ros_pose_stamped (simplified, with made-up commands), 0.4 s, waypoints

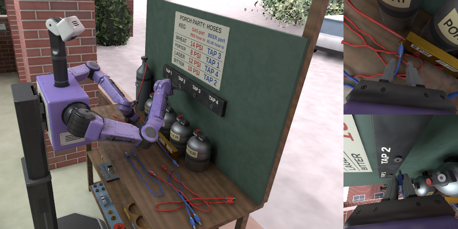R 684 68 352, 68 66 -31, 0 -42 -91, 18. L 509 166 73, 50 18 -85, 35 -94 0, 31. Base. Camera -166 -1292 984, 48 75 -45, 86 -50 8
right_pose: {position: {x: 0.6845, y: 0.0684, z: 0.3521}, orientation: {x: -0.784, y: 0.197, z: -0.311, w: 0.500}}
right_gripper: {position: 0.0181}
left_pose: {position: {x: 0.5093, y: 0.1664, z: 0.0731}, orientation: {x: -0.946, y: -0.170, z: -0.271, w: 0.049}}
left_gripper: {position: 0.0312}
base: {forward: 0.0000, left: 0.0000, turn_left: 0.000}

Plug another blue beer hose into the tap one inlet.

right_pose: {position: {x: 0.6843, y: 0.0683, z: 0.3524}, orientation: {x: -0.784, y: 0.198, z: -0.311, w: 0.500}}
right_gripper: {position: 0.0000}
left_pose: {position: {x: 0.5093, y: 0.1663, z: 0.0731}, orientation: {x: -0.946, y: -0.170, z: -0.271, w: 0.049}}
base: {forward: 0.0000, left: 0.0000, turn_left: 0.001}
